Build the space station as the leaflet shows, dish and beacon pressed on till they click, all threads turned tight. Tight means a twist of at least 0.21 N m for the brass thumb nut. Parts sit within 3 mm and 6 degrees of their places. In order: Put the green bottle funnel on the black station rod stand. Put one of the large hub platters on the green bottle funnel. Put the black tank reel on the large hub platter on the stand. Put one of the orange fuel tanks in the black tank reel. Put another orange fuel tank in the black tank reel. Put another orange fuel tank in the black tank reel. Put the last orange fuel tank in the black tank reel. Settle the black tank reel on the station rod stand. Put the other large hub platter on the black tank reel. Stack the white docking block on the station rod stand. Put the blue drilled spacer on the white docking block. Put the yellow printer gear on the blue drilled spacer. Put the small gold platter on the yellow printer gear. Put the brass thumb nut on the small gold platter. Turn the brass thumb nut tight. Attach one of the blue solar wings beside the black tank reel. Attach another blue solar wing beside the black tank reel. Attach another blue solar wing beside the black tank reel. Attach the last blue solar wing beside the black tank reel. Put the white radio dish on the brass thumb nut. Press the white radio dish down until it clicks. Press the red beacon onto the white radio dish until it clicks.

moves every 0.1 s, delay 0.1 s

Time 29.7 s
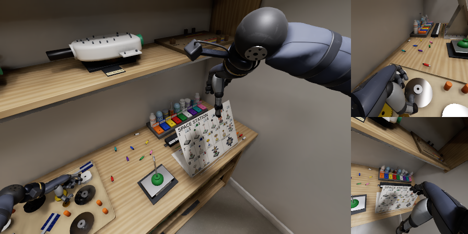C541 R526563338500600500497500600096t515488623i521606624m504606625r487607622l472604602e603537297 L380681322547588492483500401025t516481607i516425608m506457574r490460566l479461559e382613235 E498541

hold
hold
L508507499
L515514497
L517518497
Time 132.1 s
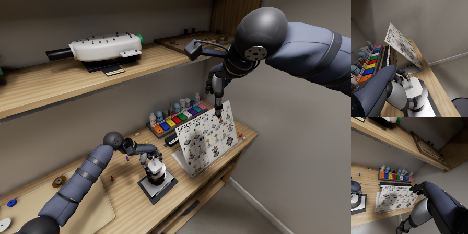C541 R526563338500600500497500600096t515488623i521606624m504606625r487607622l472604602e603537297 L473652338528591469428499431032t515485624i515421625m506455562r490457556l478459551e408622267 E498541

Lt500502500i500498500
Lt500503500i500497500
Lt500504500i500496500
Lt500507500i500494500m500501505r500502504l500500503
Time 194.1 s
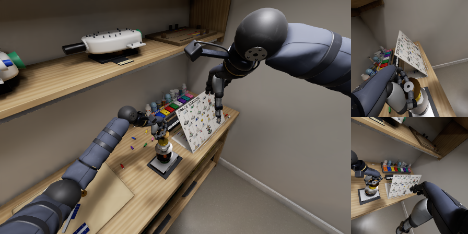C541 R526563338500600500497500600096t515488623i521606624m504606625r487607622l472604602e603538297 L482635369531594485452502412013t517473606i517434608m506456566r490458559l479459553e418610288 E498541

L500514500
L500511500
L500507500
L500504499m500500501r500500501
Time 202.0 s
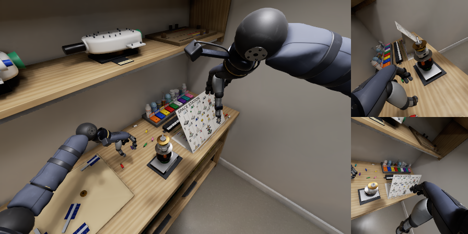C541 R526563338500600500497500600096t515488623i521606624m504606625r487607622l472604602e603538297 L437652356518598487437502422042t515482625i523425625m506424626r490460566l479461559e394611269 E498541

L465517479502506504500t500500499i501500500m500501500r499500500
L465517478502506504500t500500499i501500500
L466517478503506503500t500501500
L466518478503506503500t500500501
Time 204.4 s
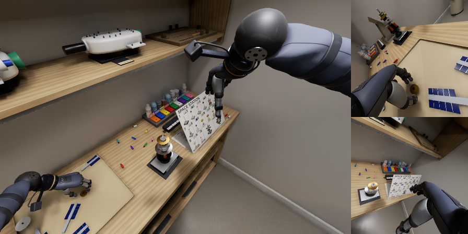C541 R526563338500600500497500600096t515488623i521606624m504606625r487607622l472604602e603538297 L382686322500600500415500448037t515479625i523427625m506427626r490460566l479461559e380610242 E498541

L500508499t500494500i500505500m500506500
Lt500495500i500505500m500506500
Lt500497500i500505500m500503500
Lt500495499i500501500m500502499
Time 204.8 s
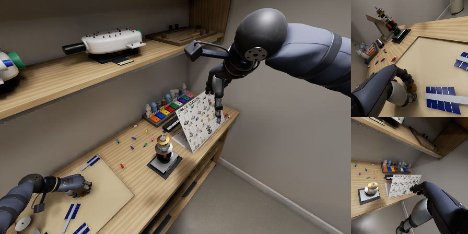C541 R526563338500600500497500600096t515488623i521606624m504606625r487607622l472604602e603538297 L382690322500600500415500448024t515473625i524433626m506434626r490460566l479461559e381611244 E498541

Lt501489497i500503499m500504498r500500498l500500498
Lt502484495i499505498m500506497r500500497l501500497
Li499507498m500507497
Lt501485496i499509498m500509497r500500497l501499497
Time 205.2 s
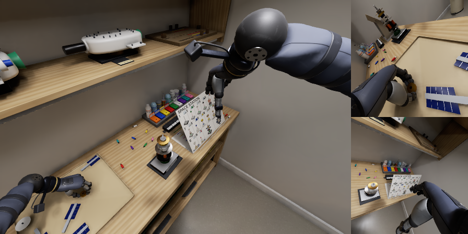C541 R526563338500600500497500600096t515488623i521606624m504606625r487607622l472604602e603538297 L382690322500600500415500448022t515471625i524433626m506435626r490460564l479461558e381611244 E498541

L501498500r500500497
L501491500l500500498
L500483501r500500497l500500498
L504477503
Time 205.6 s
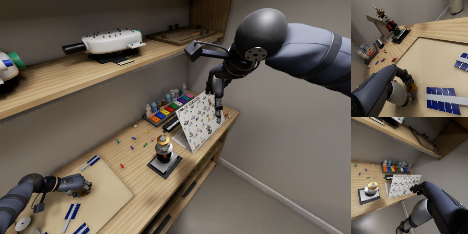C541 R526563338500600500497500600096t515488623i521606624m504606625r487607622l472604602e603538297 L383689322500600500415500448021t515472625i524434626m506436625r491460561l479460555e381611243 E498541

L511474506m500507498r500499497l500499498
L523473512
L534474518
L540475521t502484496m499508497r499499499l500499499
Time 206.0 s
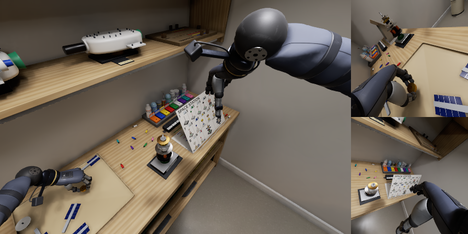C541 R526563338500600500497500600096t515488623i521606624m504606625r487607622l472604602e604538297 L388678325500600500415500448021t515472625i524435626m507435626r491459558l479459553e378607241 E498541

L541475522e502498514
L541474522
L541474521500500499500r500499499l500499499
L542474521
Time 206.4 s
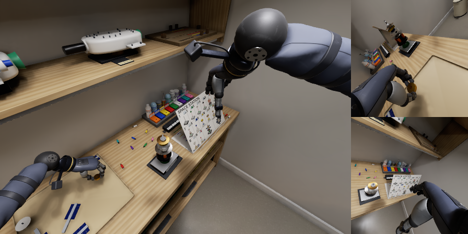C541 R526563338500600500497500600096t515488623i521606624m504606625r487607622l472604602e603538297 L405667334500600500415500448021t515471625i524434626m506436626r490459557l478458552e379607247 E498541

L541474522
L541474522
L541474521
L541474521
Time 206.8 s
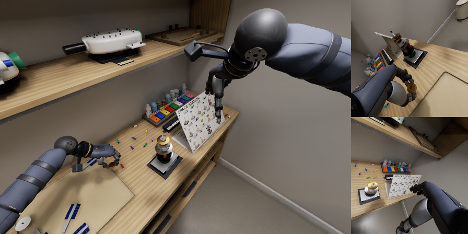C541 R526563338500600500497500600096t515488623i521606624m504606625r487607622l472604602e603538297 L423656344500600500415500448021t515471625i524434626m506436626r490458556l478458551e384608257 E498541

L541474522
L541474522
L541474521
L542475521
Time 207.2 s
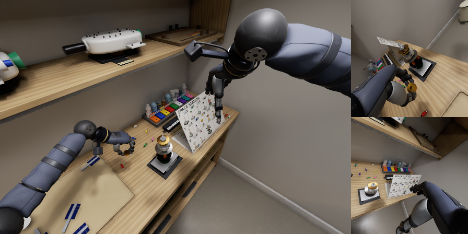C541 R526563338500600500497500600096t515488623i521606624m504606625r487607622l472604602e603538297 L441645353500600500415500448021t515471625i524434626m506436626r490458556l478458551e392608270 E498541

L542475521500499500500
L540477519
L537480517
L534483514
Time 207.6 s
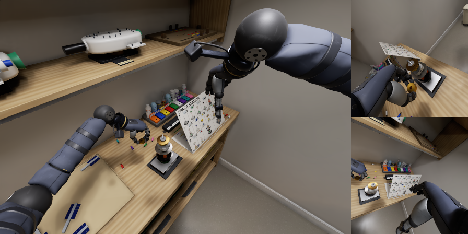C541 R526563338500600500497500600096t515488623i521606624m504606625r487607622l472604602e603538297 L458635362500600500415500447021t515471625i524434626m506436626r490458556l478458551e403606283 E498541

L531486512
L527490508
L522494506
L513497503
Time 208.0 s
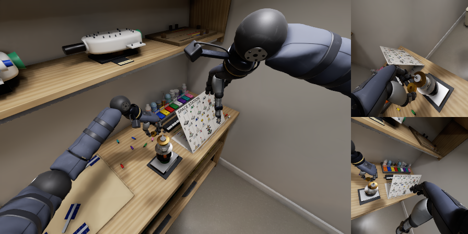C541 R526563338500600500497500600096t515488623i521606624m504606625r487607622l472604602e603538297 L472629368500600500415500447021t515471625i524434626m506436626r490458556l478458551e413603291 E498541

hold
hold
hold
hold
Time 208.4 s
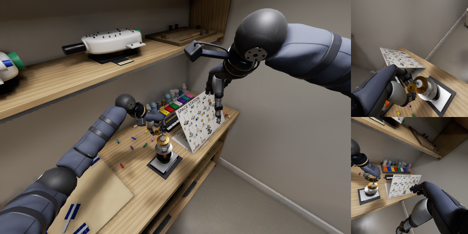C541 R526563338500600500497500600096t515488623i521606624m504606625r487607622l472604602e603538297 L475628369500600500415500447021t515471625i524434626m506436626r490458556l478458551e415602293 E498541

hold
L507500500500501499500
L513501501
L514501501499500499500t503484495i498509497m500507497r500499499
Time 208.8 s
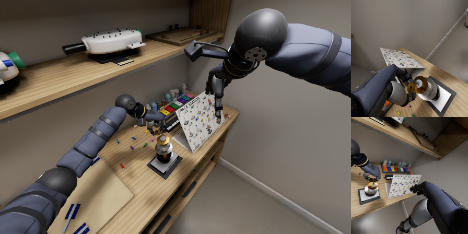C541 R526563338500600500497500600096t515488623i521606624m504606625r487607622l472604602e603538297 L476628369501600500415501447021t515471625i524434626m506436626r490458556l478458551e416602293 E498541

L512500501
L507500501500500499500
L503501500t502487497i498508498m500506498
L500503499t501489497i499507498m500505498
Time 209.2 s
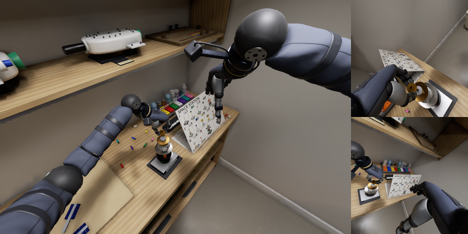C541 R526563338500600500497500600096t515488623i521606624m504606625r487607622l472604602e603538297 L481629369502600499415501448021t516471625i524434625m506436625r490457556l478458551e419602294 E498541

L499505499
L499506500m500504498
L500505500i499506498
L500504500
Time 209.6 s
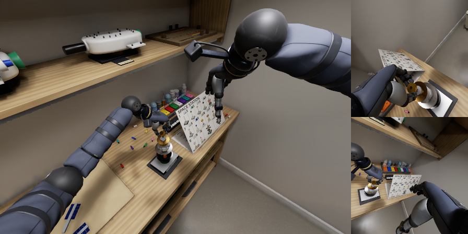C541 R526563338500600500497500600096t515488623i521606624m504606625r487607622l472604602e603538297 L481631369502600499415502448022t516472625i524434625m506436625r490457556l478458551e419603294 E498541

hold
L500500499
hold
L500500500
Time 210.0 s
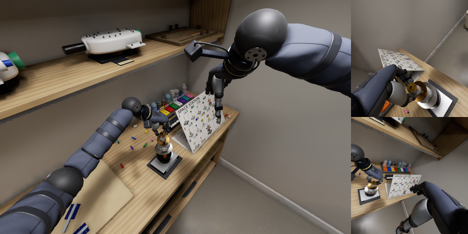C541 R526563338500600500497500600096t515488623i521606624m504606625r487607622l472604602e603538297 L481632369502600499415501448022t516472625i524434625m506436625r490457556l478458551e419603293 E498541

L500505500
L500510500
L500511499t500489497
L500507499
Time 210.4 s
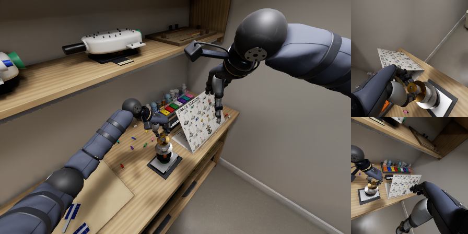C541 R526563338500600500497500600096t515488623i521606624m504606625r487607622l472604602e603538297 L481633369502600499415501448022t516472625i524434625m506436625r490457556l478458551e419604293 E498541

L500503500
L500501500
hold
Lt501488497i499508498m500506498
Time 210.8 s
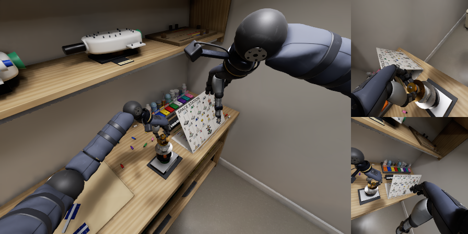C541 R526563338500600500497500600096t515488623i521606624m504606625r487607622l472604602e603538297 L481636369502600499415501448022t515471624i524434625m506435625r490457556l478458551e420605292 E498541

hold
hold
Lt501487497
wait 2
Lt501489497i499507498
Lt500491498i499506499m500505499
L500499499501504501500t500492498i499505499m500504499r499500501l500501500
L500499499501511502500t500493498l500501501
L501499499501521502500t500494499i499504499m500503499r500501502l501501502
L500499499501530501500t500495499r500501502l501501502
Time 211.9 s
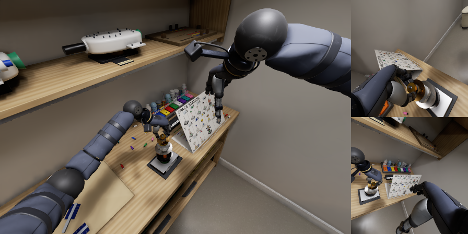C541 R526563338500600500497500600096t515488623i521606624m504606625r487607622l472604602e603538297 L481636369501600500411501454022t515472625i524433626m506435626r490457556l478458551e420604293 E498541

L500499499500535500500t500495499r500501503l501501502
L500499499500537500500t500496499i500503499l500501502
L500499499500533500500t500498500i500502500m500501500r500500501l500500501
L500500499500525500500t500499500i500500501m500501500r500500498l500499499
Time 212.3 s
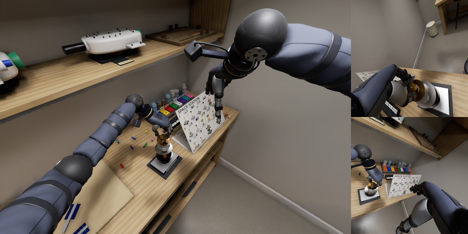C541 R526563338500600500497500600096t515488623i521606624m504606625r487607622l472604602e603538297 L481636369500600500400500501023t515472625i523433625m506435626r490459559l478460554e427595301 E498541

L500499499500511500500t500501500i500498500m500498500
L499499499500492500500t500502500i500497500m500497500
L499500499500474501500t500503500i500495500m500495500
L499500500500461501500t500503500i500497500m500496500
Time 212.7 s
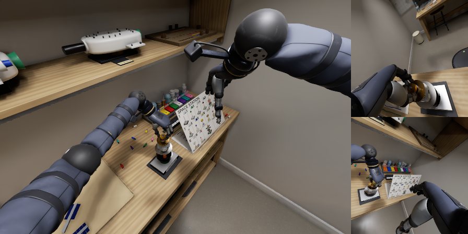C541 R526563338500600500497500600096t515488623i521606624m504606625r487607622l472604602e603538297 L481636369500600500401500517027t515474625i524432626m506433626r490459558l478459553e431591303 E498541

L499500500501454500500i500499500r500500502l500500502
L500500499501452499500t500501499r500502503l500500503
L501500499500452499500m500500499r500501506l501502505
L501499500500452500500l501501503
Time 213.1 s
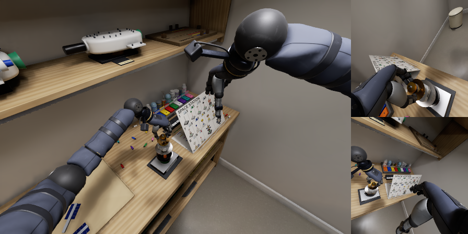C541 R526563338500600500496500600096t515488623i521606624m504606625r487607622l472604602e604538297 L481636369499600500411499455033t515477625i524429626m506429626r490459559l478459554e420603294 E498541

L501499500500452500500r500500504l500500502
L501500500500452499500l500500502
L501501500500452500500r500500502l501501502
L500501500499451500500
